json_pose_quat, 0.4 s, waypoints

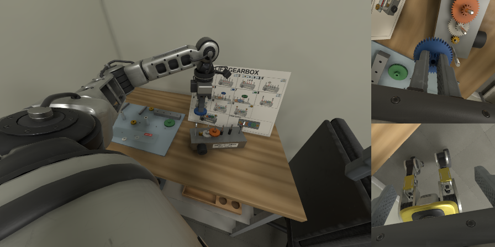R 300 -99 324, 0 0 -100, 0 -100 0, 110. L 439 311 168, 0 0 -100, -70 -71 0, 13. Base. Head 45 43. Camera 98 59 467, 52 52 -68, 71 -71 0
{"right": {"position": [0.300, -0.099, 0.324], "rotation": [0.000, -1.000, 0.000, 0.000], "gripper": 0.110}, "left": {"position": [0.439, 0.311, 0.168], "rotation": [0.001, 0.925, -0.381, -0.001], "gripper": 0.013}, "base": [0.000, 0.000, 0.000], "head": [0.786, 0.749]}

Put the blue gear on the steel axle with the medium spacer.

{"right": {"position": [0.300, -0.100, 0.324], "rotation": [0.001, -1.000, 0.000, 0.000]}, "left": {"position": [0.476, 0.216, 0.155], "rotation": [0.001, 0.933, -0.359, 0.001], "gripper": 0.000}, "head": [0.784, 0.749]}
